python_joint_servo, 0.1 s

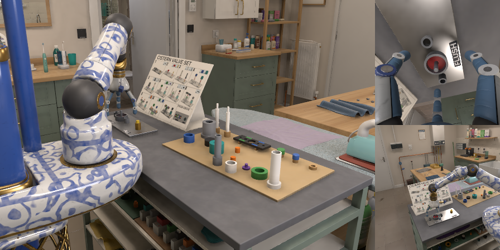R joints -42 54 28 69 -24 62 -61, 380 491 58, 0 1 -100, -66 75 1, 121, tips 0 -68 149, 59 34 149, -59 34 148. Torso joints 585. Base. Camera -250 -947 503, 54 78 -32, 82 -57 0
arm.servo_j([-0.728, 0.939, 0.481, 1.205, -0.426, 1.083, -1.062])
arm.gripper.move(0.121)
arm.move_thumb(0.000, -0.068, 0.149)
arm.move_index(0.059, 0.034, 0.149)
arm.move_middle(-0.059, 0.034, 0.148)
torso.move(0.585)
base.move(0.000, 0.000, 0.000)

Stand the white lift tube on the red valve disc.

arm.gripper.move(0.142)
arm.move_thumb(0.000, -0.082, 0.147)
arm.move_index(0.071, 0.041, 0.147)
arm.move_middle(-0.071, 0.041, 0.146)
